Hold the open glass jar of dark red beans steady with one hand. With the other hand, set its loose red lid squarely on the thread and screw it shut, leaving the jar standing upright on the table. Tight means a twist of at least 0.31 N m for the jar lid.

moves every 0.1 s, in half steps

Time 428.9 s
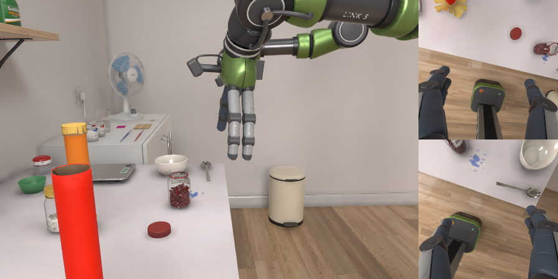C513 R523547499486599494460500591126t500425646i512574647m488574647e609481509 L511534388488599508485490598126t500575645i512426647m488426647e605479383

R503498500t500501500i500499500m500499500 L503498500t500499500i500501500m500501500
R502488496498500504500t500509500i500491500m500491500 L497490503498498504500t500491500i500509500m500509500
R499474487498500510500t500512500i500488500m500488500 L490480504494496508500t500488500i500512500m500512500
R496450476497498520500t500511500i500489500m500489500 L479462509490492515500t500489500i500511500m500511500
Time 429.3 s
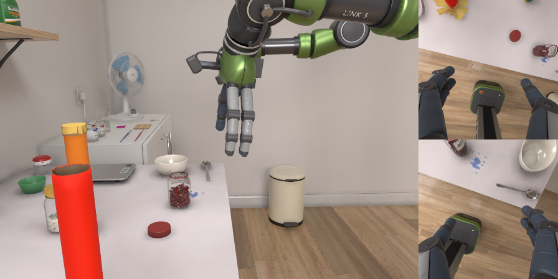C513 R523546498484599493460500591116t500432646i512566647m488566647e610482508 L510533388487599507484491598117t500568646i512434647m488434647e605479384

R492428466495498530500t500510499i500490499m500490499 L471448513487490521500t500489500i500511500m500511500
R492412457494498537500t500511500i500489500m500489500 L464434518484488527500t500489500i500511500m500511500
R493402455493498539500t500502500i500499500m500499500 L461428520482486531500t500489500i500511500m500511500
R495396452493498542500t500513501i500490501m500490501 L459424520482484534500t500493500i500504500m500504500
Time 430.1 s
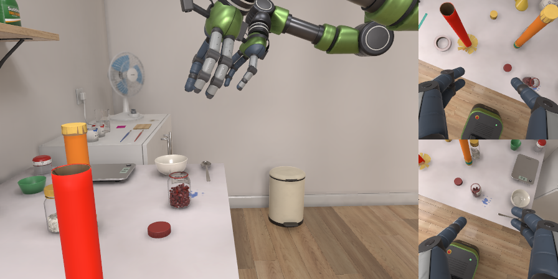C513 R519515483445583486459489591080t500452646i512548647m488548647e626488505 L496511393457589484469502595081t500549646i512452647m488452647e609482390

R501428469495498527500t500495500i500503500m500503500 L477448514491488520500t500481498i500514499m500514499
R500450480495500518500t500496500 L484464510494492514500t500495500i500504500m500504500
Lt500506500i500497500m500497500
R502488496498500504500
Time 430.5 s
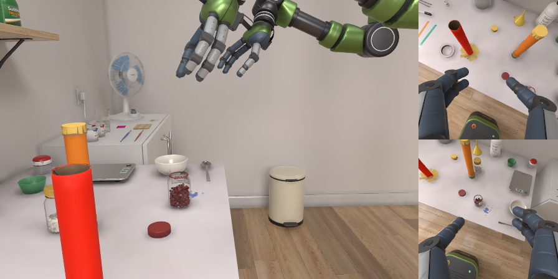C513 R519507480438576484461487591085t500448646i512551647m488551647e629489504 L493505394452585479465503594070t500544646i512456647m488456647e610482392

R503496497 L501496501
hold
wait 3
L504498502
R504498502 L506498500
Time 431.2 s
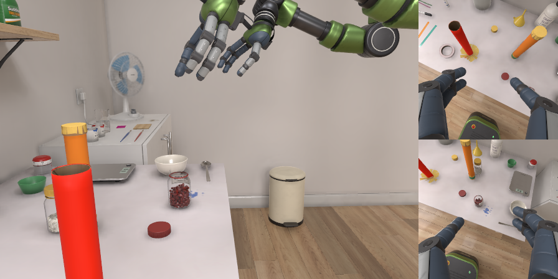C513 R519507480437576484460487591086t500448646i512551647m488551647e629489504 L493505394451585479465503594078t500548646i512453647m488453647e610482392

hold
hold
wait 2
R503500500 L503500500
R503506500e496508501 L503506500e494506500
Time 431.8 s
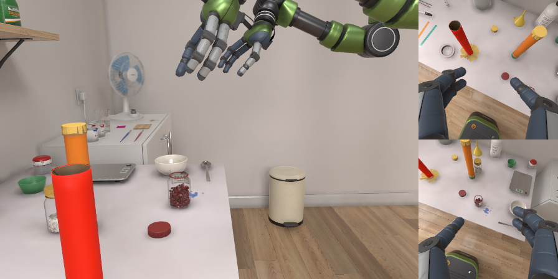C513 R519507480437576484460487591086t500448646i512551647m488551647e630489504 L494505394451585479465503594078t500548646i512453647m488453647e610482392

R503516500e494516500 L503516500e494516500
R503526500e494528500 L503526500e494526500
R501536499e494538500 L501536501e494536500
R500546500e496546501 L500546500e494546500
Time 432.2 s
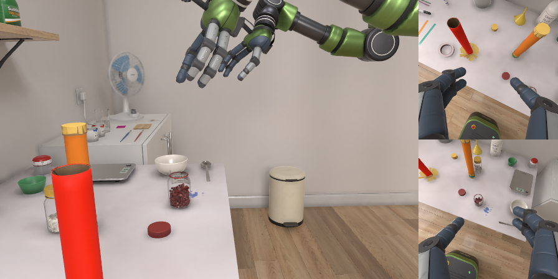C513 R519510480437576484460487591086t500448646i512551647m488551647e630493504 L494508394452585479465503594078t500548646i512453647m488453647e610486392

R501556499e497554500 L501556501e497552500
R503564500e500556500 L503564500e500556500
R503564500e500556500 L503564500e500556500
R503560500e499556501 L503560500e497554500
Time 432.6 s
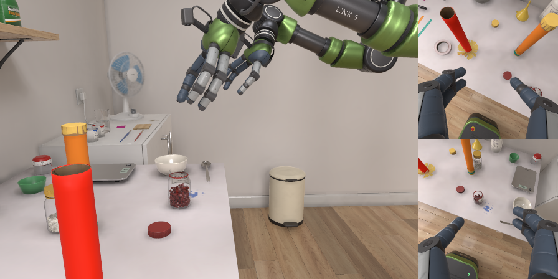C513 R519520480437576484460487591086t500448646i512551647m488551647e630501504 L494519394452585479465503594078t500548646i512453647m488453647e610495392

R501558501e497556500 L503558500e497554500
R501554501e497556500 L503554500e497554500
R503554500e497556500 L503554500e497554500
R503554500e497556500 L503554500e497554500
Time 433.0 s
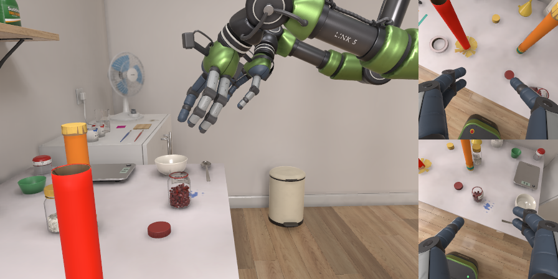C513 R519530480437576484460487591086t500448646i512551647m488551647e630510504 L494528394452585479465503594078t500548646i512453647m488453647e610504392

R503554500e497556500 L503552500e494554500
R503556500e497556500 L503554500e497554500
R503554500e497556500 L503554500e494554500
R503552500e494556500 L500554500e494554500
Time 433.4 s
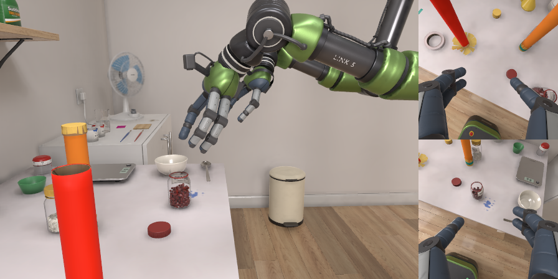C513 R519539480437576484460487591086t500448646i512551647m488551647e630519504 L494537394452585479465503594078t500548646i512453647m488453647e610513392

R501554499e496556501 L503556500e494556500
R500554500e494556500 L503554500e494556500
R500558500e497556500 L503556500e497556500
R501556501e497556500 L503554500e497554500
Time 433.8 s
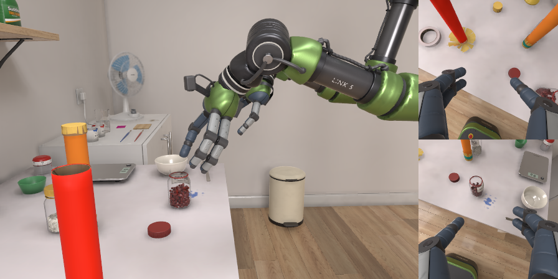C513 R519548480437576484460487591086t500448646i512551647m488551647e630528504 L494546394452585479465503594078t500548646i512453647m488453647e610522392

R503554500e497554500 L501552501e494554500
R503554500e497556500 L501554501e497554500
R503556500e497556500 L501556501e497554500
R503554500e497556500 L501554499e497554500
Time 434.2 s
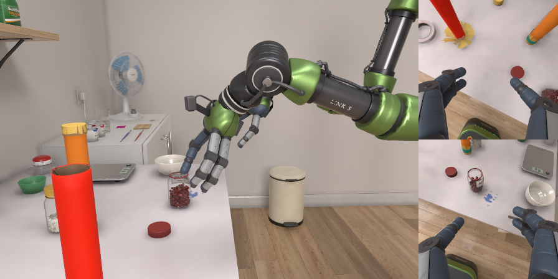C513 R519557480437576484460487591086t500448646i512551647m488551647e630537504 L494555395452585479465503594078t500548646i512453647m488453647e610531392

R503554500e497556500 L501554499e497554500
R503552500e497556500 L501552499e496554498
R503556500e497556500 L503554500e497554500
R500554500e497554500 L503554500e497554500
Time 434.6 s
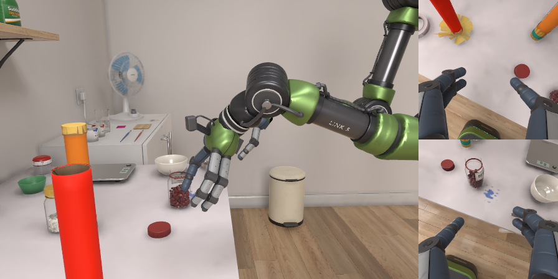C513 R519566480437576484460487591086t500448646i512551647m488551647e630546504 L494564394452585479465503594078t500548646i512453647m488453647e610540392

R500554500e497554500 L503554500e497554500
R500554500e497554500 L503554500e497554500
R503552500e497554500 L501554501e497554500
R503552500e497554500 L501552501e497554500
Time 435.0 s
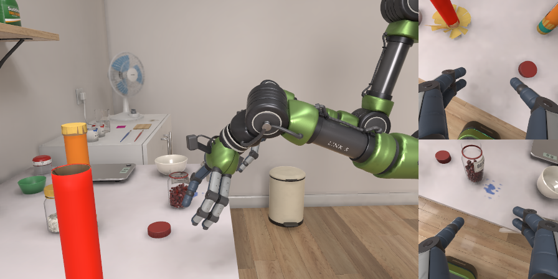C513 R519575480437576484461487591086t500448646i512551647m488551647e630555504 L494573394452585479465503594078t500548646i512453647m488453647e610548392

R503550500e497554500 L501550501e494554500
R503546500e494554500 L503544500e494554500
R501536501e493550501 L501536499e494548500
R500526500e494538500 L501526499e494536500
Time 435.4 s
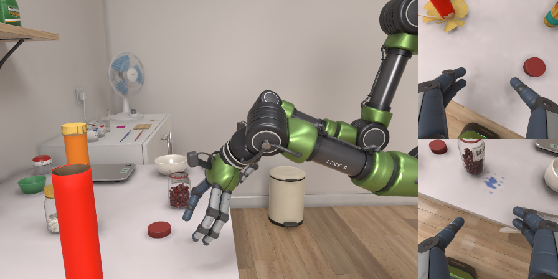C513 R519582480437576484460487591086t500448646i512551647m488551647e630564504 L494580395452585479465503594078t500548646i512453647m488453647e610557392

R500516500 L501516499
hold
R503502500
hold
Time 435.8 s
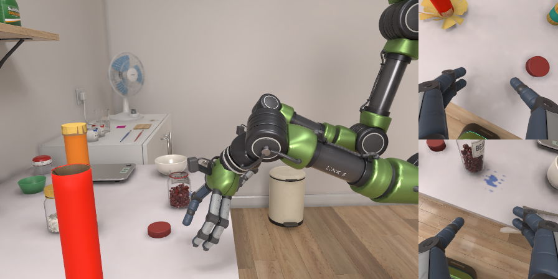C513 R519584480437576484460487591086t500448646i512551647m488551647e629567504 L494583394451585479465503594078t500548646i512453647m488453647e610560392

R503500500
L501500501
hold
R500500497500500503500 L497498503500498500500
R490496484494500511500 L483492514498490504500
R477492467487500521500 L464484526500480506500
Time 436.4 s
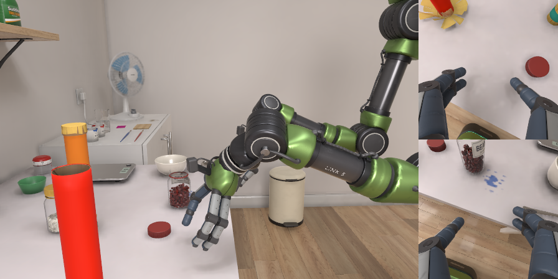C513 R519584479436575484461486591086t500448646i512551647m488551647e630567504 L493583395452585479464503593078t500548646i512453647m488453647e609559392

R450494451477498533500 L447478545507464502500
R429496443469498540500 L435474559514452492500
R422496444469500538500 L429480568526446481500
R428494450472502532500 L428486569533446471500
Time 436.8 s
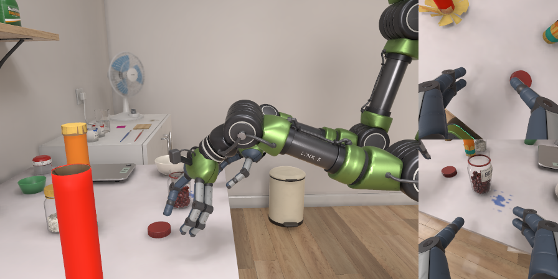C513 R509583471424559473462492592086t500448646i512551647m488551647e629567503 L484580403460588474444499583078t500548646i512453647m488453647e599554397

R439488456480504525500 L435492565539448466500
R449486461484504518500 L443494560539450463500
R456482465488504514500 L459494553540454464500
R461482468490504510500 L472492546538458467500
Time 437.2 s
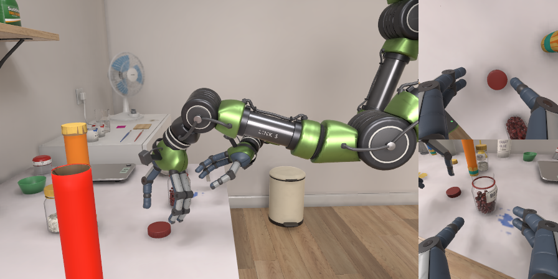C513 R499581464417547470465498593086t500448646i512551647m488551647e625565502 L474579413484598485422497563078t500548646i512453647m488453647e582538401

R469486474491504508500 L482492536532464472500
R478488480 L489492527523474478500
R489492488496502504500 L494494517513484488500
hold
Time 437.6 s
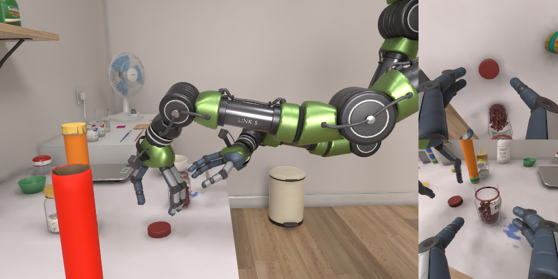C513 R495579460415543470466500594086t500448646i512551647m488551647e622564501 L472579418500600499413500549078t500548646i512453647m488453647e574528401

hold
R500498500 L503498500
hold
Li500501500m500501500
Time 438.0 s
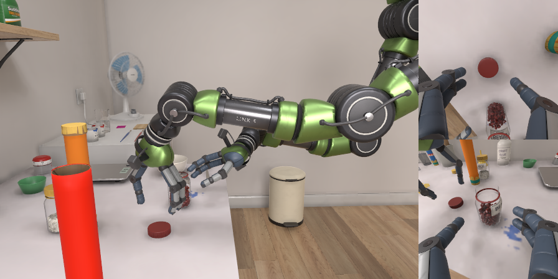C513 R494579460415542469466500594086t500448646i512551647m488551647e622564501 L471578419500600500412500548078t500548646i512453647m488453647e573527402

R494502497t500504500i500496500m500496500 L503508500t500496500i500505500m500505500
R482508493 L503522500
R468516487 L503540500t500496500i500505500m500505500
R455522482t500504500i500496500m500496500 L503554500t500495500i500505500m500505500
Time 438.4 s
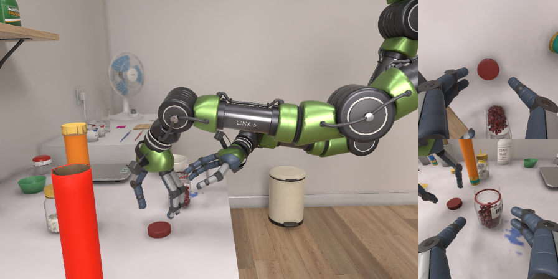C513 R491581459415542469466500594079t500451646i512547647m488547647e620563501 L471582419500600499412500548069t500545646i512458647m488458647e573527402

R452524482t500504500i500496500m500496500 L503558500i500505500m500505500
R451522483t500504500i500496500m500496500 L503556500t500495500i500505500m500505500
R461518485t500504500i500496500m500496500 L506546500t500495500i500505500m500505500
R471514489t500504500i500496500m500496500 L506534500t500495500i500505500m500505500
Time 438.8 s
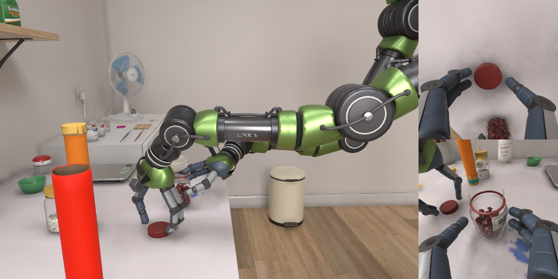C513 R483584456415542469466500594070t500456646i512543647m488543647e612560499 L471591419500600500412500548058t500539646i512464647m488464647e573527402

Rt500504500i500496500m500496500 L504520499t500495500i500505500m500505500
R493502496t500505500i500495500m500495500 Lt500495500i500505500m500505500
R499500499t500505500i500495500m500495500 L503502500t500495500i500505500m500505500
Rt500505500i500495500m500495500 Lt500495500i500505500m500505500
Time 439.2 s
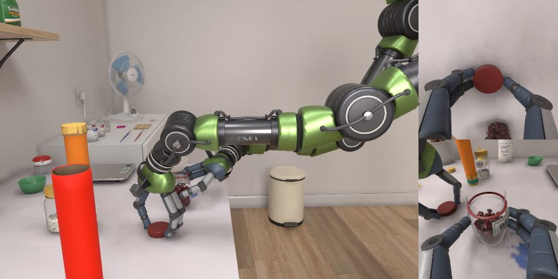C513 R482585455415542469466500594060t500461646i512538647m488538647e610559499 L471593419500600500412500548048t500534646i512469647m488469647e573527402

Rt500505500i500495500m500495500 Lt500495500i500505500m500505500
Rt500501500i500495500m500499500 Lt500498500i500501500m500501500
Rt500507499i500495499m500495499 Lt500487497i500509498m500509498
Rt500518495i500487497m500487497 Lt500477492i500517495m500517495
Rt500528491i500479495m500479495 Lt500471489i500523493m500523493
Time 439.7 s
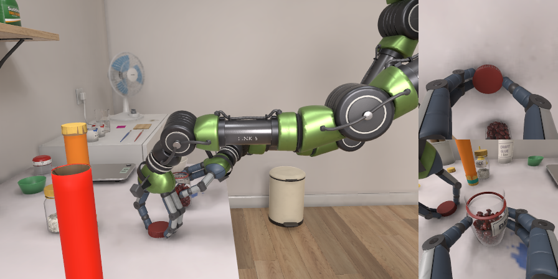C513 R482585455415542469466500594055t500464645i512536647m488536647e609559499 L471594419500600500412500548043t500530645i512470647m488470647e573526402

Rt500529491i500478495m500478495 Lt500473490
Rt500529491i500476494m500476494 L503494500t500473491i500524493m500524493
Rt500528492m500475494 L504476507
L505452520501500499500
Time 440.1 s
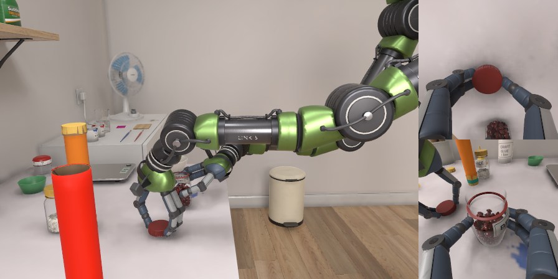C513 R481585455415542469466500594053t500466645i512536647m488536646e609559499 L471592419500600500412500548042t500530645i512470647m488470647e573527402

L509426544
L515406565502502496500
L521394583
L525390590499502496500
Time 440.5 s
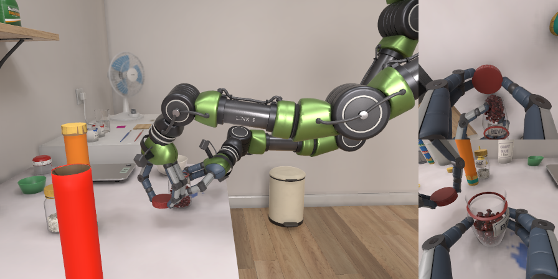C513 R482585455415542469466500594053t500466645i512536647m488536646e609559499 L473578429502600500412501548042t500530645i512470647m488470647e574527405

L526392597
L530402601
L531428608501498501500
L530460607501498504500
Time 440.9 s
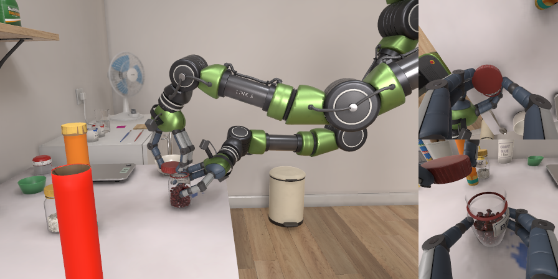C513 R482585455415542469466500594053t500466645i512536647m488536646e609559499 L478563446502600500412502548042t500530645i512470647m488470647e574525414

L526496585
L517516558
L512518530
hold
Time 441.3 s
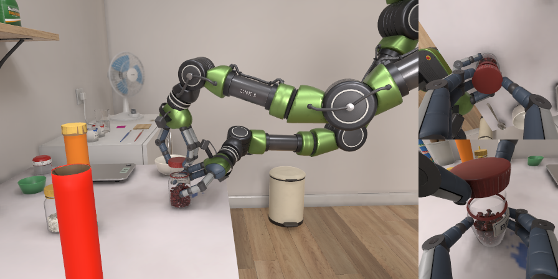C513 R482585455415542469466500594053t500466645i512536647m488536646e609559499 L480565455501600500412501548042t500530645i512470647m488470647e576525419

hold
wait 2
L501502499
L503506500
L504512499
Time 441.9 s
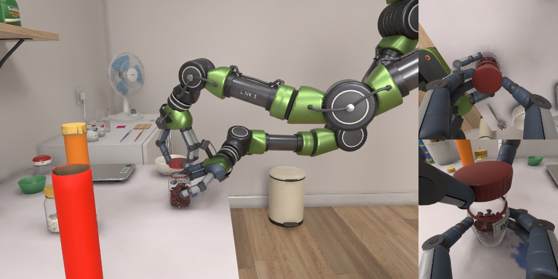C513 R482585455415542469466500594053t500466645i512536647m488536646e609559499 L480566456501600500412500548042t500530645i512470647m488470647e576526419

L504512499
L504512499
L503512500
L503512500
